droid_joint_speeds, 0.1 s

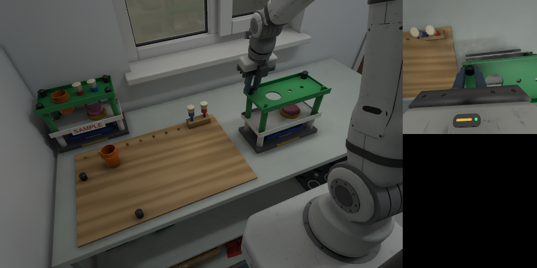R joints 4 13 119 1 38 -4, 525 -30 214, 17 0 -99, -2 -100 0, 21. Torso joints 504. Base. Camera -70 375 674, 68 -25 -69, -38 -92 -5

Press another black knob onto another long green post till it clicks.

[0.00, 0.04, 0.02, 0.00, -0.06, 0.00, 0.90, -0.001, 0.000, 0.000, 0.00]
